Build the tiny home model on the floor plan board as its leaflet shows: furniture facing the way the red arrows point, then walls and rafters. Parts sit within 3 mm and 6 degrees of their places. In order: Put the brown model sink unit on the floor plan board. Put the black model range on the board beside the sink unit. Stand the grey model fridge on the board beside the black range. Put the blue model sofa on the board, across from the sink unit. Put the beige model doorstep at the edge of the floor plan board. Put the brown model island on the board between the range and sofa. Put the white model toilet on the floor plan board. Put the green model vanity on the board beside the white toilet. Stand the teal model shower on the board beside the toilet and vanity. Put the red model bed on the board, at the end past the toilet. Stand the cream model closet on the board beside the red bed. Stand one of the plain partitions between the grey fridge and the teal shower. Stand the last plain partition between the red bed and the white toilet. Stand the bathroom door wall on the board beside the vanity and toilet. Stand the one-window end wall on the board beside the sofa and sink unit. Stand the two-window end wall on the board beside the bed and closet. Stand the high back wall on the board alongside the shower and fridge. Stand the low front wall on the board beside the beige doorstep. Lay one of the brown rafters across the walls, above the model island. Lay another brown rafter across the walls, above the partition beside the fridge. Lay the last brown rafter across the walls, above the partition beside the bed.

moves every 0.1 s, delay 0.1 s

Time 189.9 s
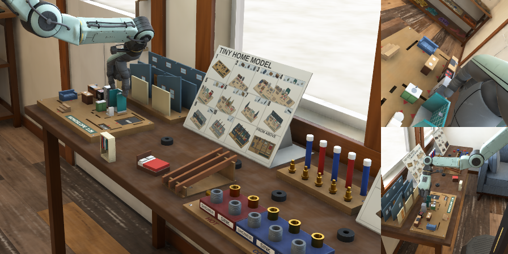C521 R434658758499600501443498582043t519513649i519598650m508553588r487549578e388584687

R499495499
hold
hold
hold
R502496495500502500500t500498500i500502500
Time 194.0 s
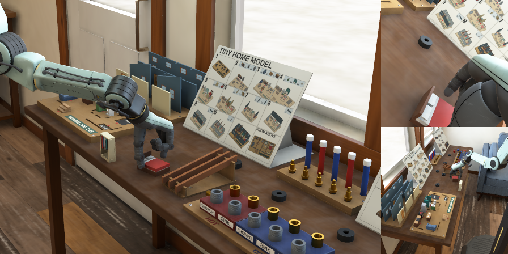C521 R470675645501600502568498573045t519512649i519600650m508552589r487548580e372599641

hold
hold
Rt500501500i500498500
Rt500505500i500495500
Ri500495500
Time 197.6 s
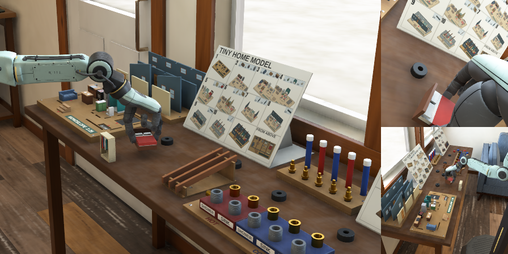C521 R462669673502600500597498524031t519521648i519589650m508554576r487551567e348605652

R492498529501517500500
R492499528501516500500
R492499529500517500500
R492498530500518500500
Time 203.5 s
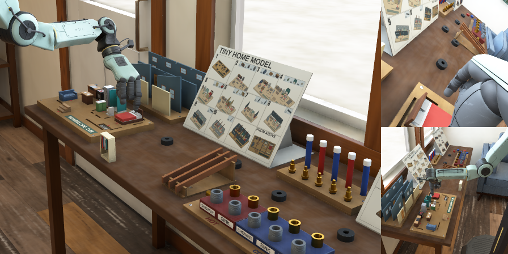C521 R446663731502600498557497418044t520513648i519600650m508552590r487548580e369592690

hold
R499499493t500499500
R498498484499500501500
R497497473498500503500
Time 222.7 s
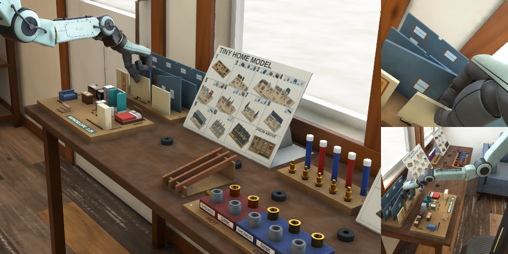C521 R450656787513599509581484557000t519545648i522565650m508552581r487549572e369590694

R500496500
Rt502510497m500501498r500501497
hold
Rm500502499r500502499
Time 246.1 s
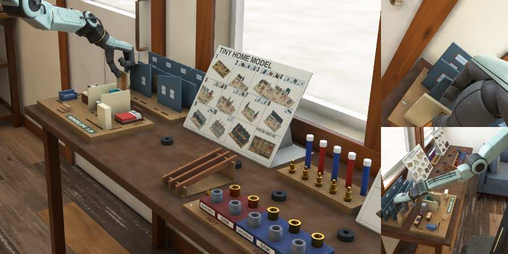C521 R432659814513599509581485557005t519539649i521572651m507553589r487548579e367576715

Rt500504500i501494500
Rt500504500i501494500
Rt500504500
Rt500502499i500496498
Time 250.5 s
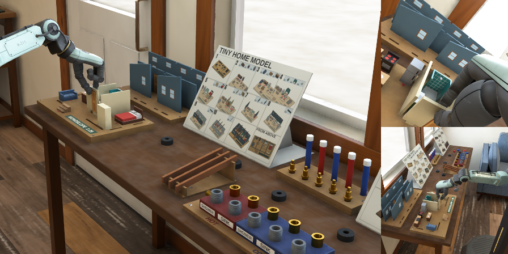C521 R414654743511599506587487547000t519545648i522564650m508554576r487551568e335606650

R500500500
hold
R500501501500500501500
R501502502499500501500
R504502504499501501500
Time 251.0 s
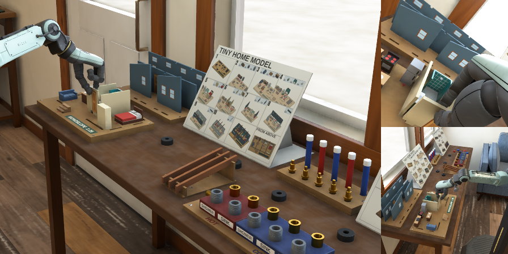C521 R414655743511599506587488547000t519545648i522564650m508554576r487551568e335606650

R505502505
R504501503500500500500
R501501501
R500502500
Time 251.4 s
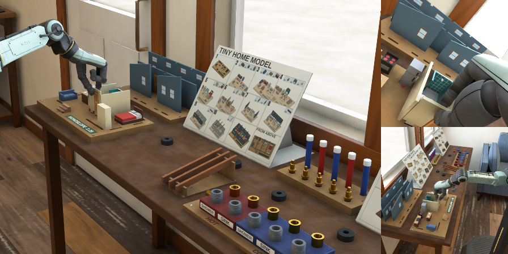C521 R416656745510599505588489546000t519545648i522564650m508554576r487551568e337606652

R500503500
R500503500
R500502500
hold
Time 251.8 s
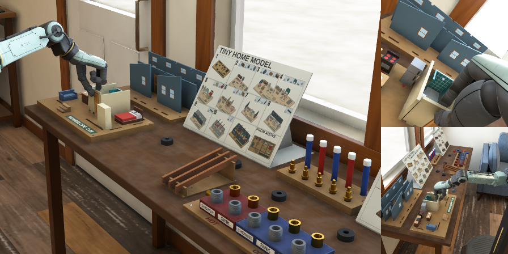C521 R416657745510599505588489546000t519545648i522564650m508554576r487551568e337606653

hold
hold
R500502500
R500504500
R500504500
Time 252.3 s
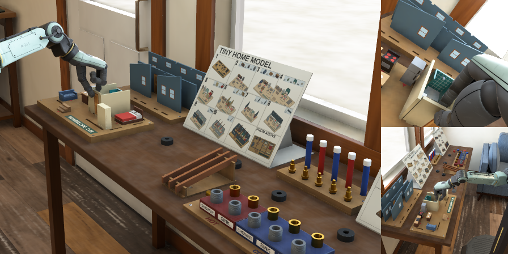C521 R416658744510599505588489546000t519545648i522564650m508554576r487551568e337606652

R500503500t502507498i501492498
Rt501503499i501497499
Rt500499500i500500499
Ri500501500
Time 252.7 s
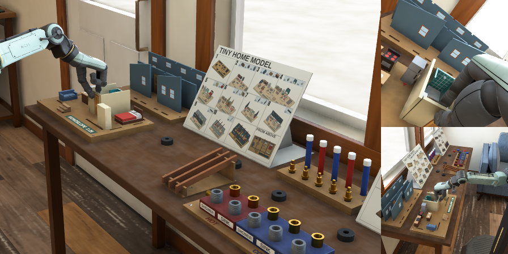C521 R416658744510599505588489546000t519544648i522565651m508554576r487551568e337606652

Rt500499500
Ri500501500
Rt501497500i500503499
Rt501493500i499509499m500499503r500499503
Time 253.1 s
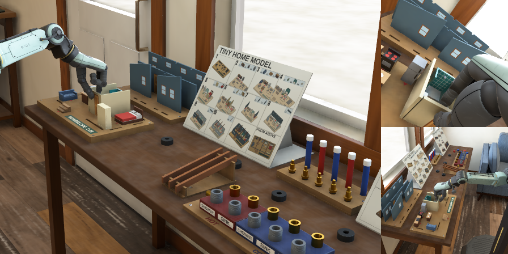C521 R416659745510599505588489547000t519542649i522566651m508554576r487551568e337606652

Ri499508500m500499504r500498507
Rt500497500i499505500m500499509r500497508
R500499500t500501500m500499505r500498508
R500492500m500500503
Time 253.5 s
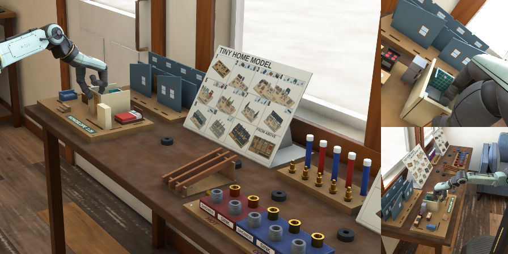C521 R416659745510599505588489547008t520536649i521574650m508553581r487549574e337606652

R500485500m500500503r500500503
R500482500m499501504r500500502
R500483500m499500503
R500490500m500500503
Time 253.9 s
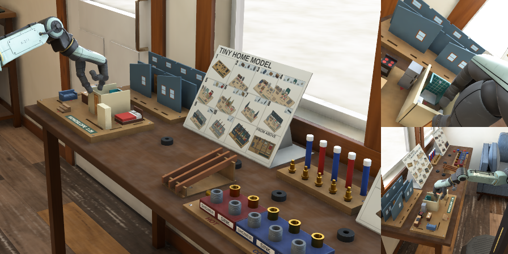C521 R416652744510599505588489546006t520538649i521574650m508553587r487548579e337606652

R500497500m500500502
Rm500500502
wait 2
Rt499495501i500508502m500500505
Rt499480503i499524503m499506526
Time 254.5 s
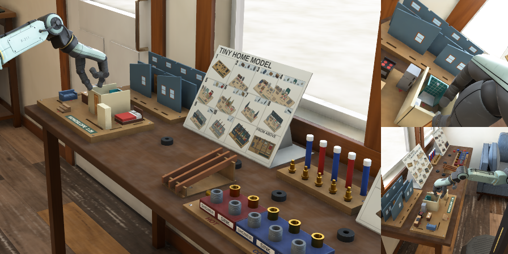C521 R416651744510599505588489547006t520538649i521574650m508553589r487548580e337606653

Rt500464502i505539501m498533551
Rt501460499i506539498m498559553
Rt501469496i507528496m500560532
Rt500481496i506513497m503542509
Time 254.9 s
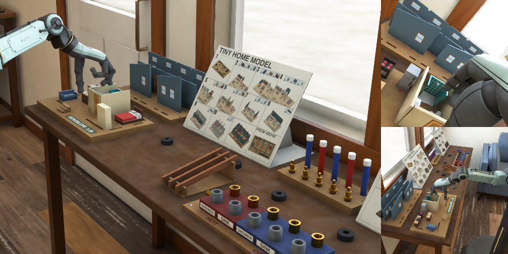C521 R416651744510599505588489547087t520500650i526617651m505595647r487548580e337606653

Rt500491498m502521500
hold
Rt500504501i501501500m501499500
R502497504t500509501i501498499m501493500
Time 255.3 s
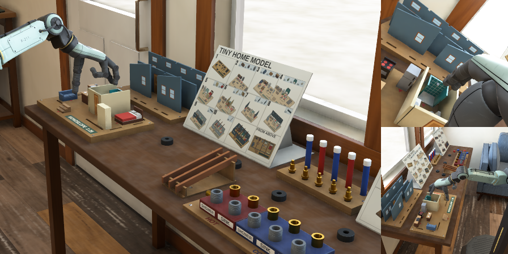C521 R416651744510599505588489547115t520487647i530621650m508625650r487548580e337606653

R505492510501499500500t500512501i501495499m500490500
R511490521502499501500t500512500i500491499m500489500
R517490532503498502500t500511500i500491500m500489500
R522490541503497502500t500511500i500490500m500489500
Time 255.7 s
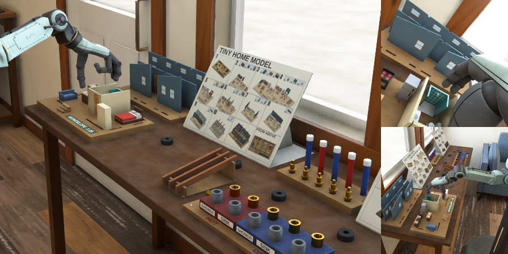C521 R419647751509599507587489547093t520501649i531614650m508613650r487548580e340606657

R524491545504498502500t500511500i500490500m500489500
R525492546504498502500t500511500i500489500m500489500
R525492546504497502500t500511500i500489500m500489500
R525491546505497501500t500510500i500489500m500489500
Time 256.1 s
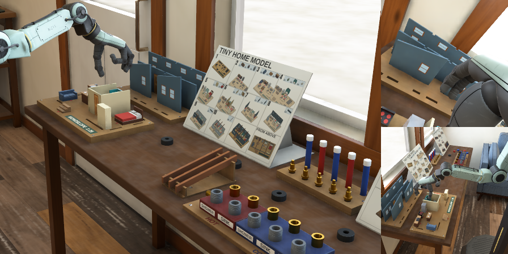C521 R428644769505599512586489550070t520513649i531603650m508601650r487548580e352602674

R525492546505498501500t500509500i500489500m500489500
R524492546505498502500t500509500i500489500m500489500
R524492545505498502500t500509500i500489500m500489500
R523494542504498502500t500509500i500489500m500489500
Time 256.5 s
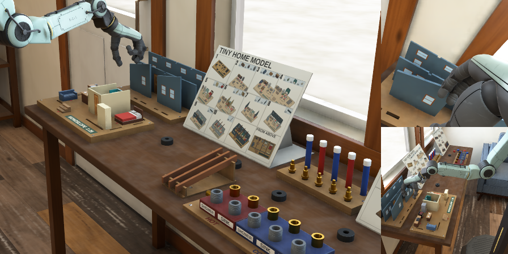C521 R439641790502598518584489553044t520524649i531588650m508587650r487548580e365593691

R520497539504498501500t500510500i500490500m500495500
R516501530504498501500t500503500i500495500m500495500
R510505520t500504500i500496500
R505504510t500500499i500499500m500498500
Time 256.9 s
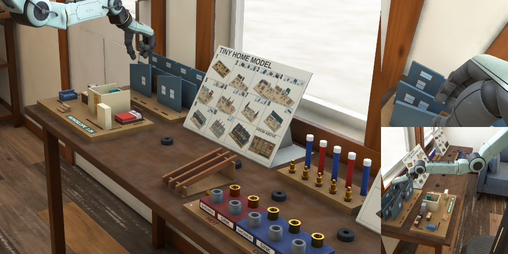C521 R449640808498597523583489555023t520534649i531576650m508577650r487548580e376581705

R501502503t500506498i500496499m500497498r500501498
Rt500502500i500499500m500499500r500501500
Rt500503500i500499500m500498500
Rt500506499i499497499m500496499r500500498
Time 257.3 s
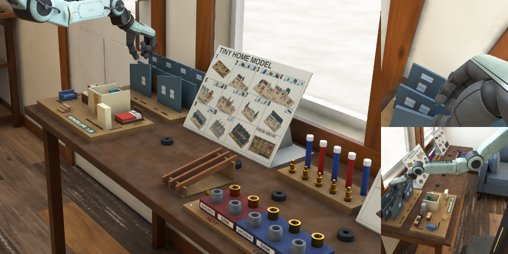C521 R450641810498597524583488555017t520538648i531574650m508574649r487549579e378578707

R500503500t500500501i500501500m500501500r500499500
R500507500
R500511500m500503501r500500502
R500513499
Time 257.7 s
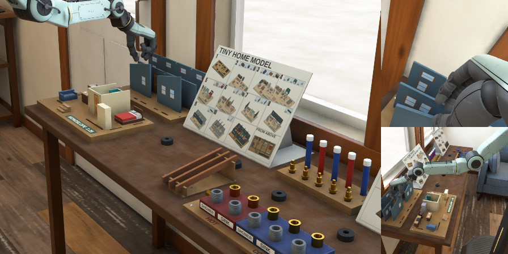C521 R450643810498597524583488555017t520539649i531574650m508574649r487548579e378578708

R500513500
R500513500
R500513500
R500512499
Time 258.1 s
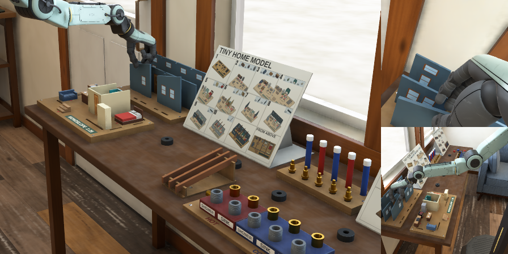C521 R450649810498597524583488555018t520538649i531575650m508575650r487549580e379576709

R500507499
hold
R500500500
Rt500504499i500499500m500498500
Rt500507499i500496500m500495500
Rt500506500
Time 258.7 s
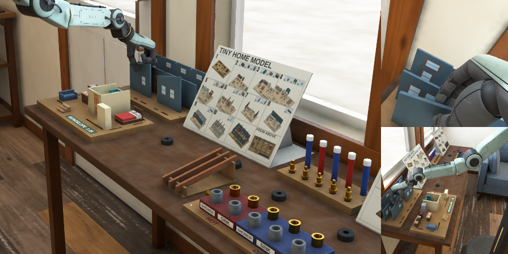C521 R450652810498597524583488555017t520538649i531575650m508574650r487549580e380575710

Rt500504500i500496500m500495500
Rt500503500i500496500m500495500
Rt500504500i500496500m500495500
Rt499500500i500495500m500498500
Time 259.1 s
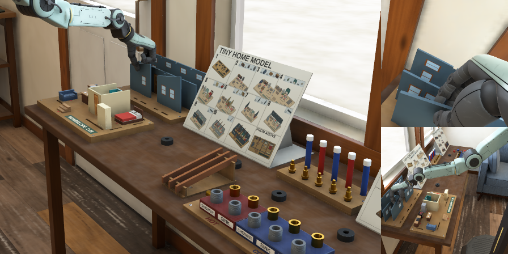C521 R450652810498597524583488555006t520544649i531570650m508568650r487549580e380575710

Ri500495500m500500499
Rt500503499i500499500m500498499
Rt501510497i499499499m500496498r500500498
Rt502516495i499496498m499493498r500500496
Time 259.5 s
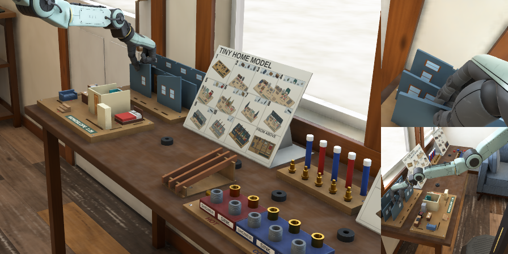C521 R450652810498597524583488555004t519544649i531566650m508567650r487549580e380575710

Rt502517494i498493497m499492496
R500499500r500500496
R500496500r500500497
R500493500r500500497
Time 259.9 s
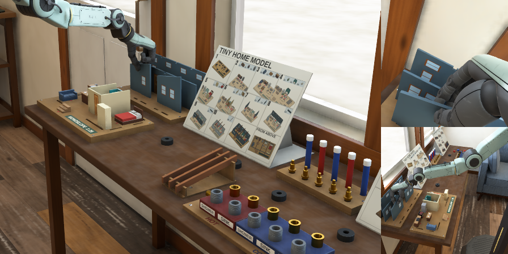C521 R450652810498597524583488555001t520546648i530567650m508566650r487549576e380575710

R500491500r500500497
R500490499
R500491500t501515495r500501497
R500493500
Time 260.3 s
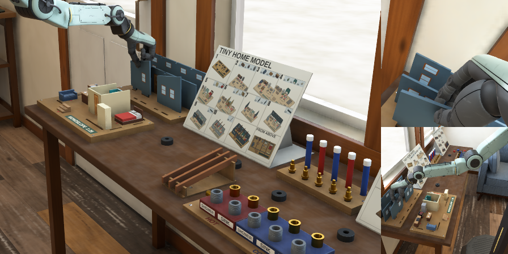C521 R450648810498597524583488555001t520546648i530567650m508566649r487549572e379576709

R500495500r500501497
hold
Rr500501498
hold
